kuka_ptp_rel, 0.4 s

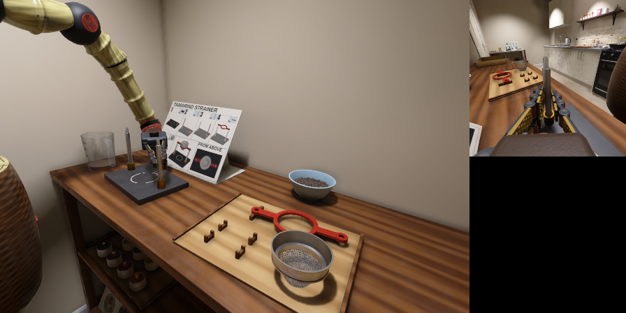R joints -10 48 33 69 -48 96 158, 522 -121 111, -49 -84 -24, -86 50 0, 16. Torso joints 294. Base. Camera 80 -757 384, 76 56 -32, 60 -80 3

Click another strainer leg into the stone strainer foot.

PTP_REL {A1 0.00, A2 -0.13, A3 -0.02, A4 0.03, A5 -0.01, A6 0.08, A7 -0.10}
GRIP(0.2)
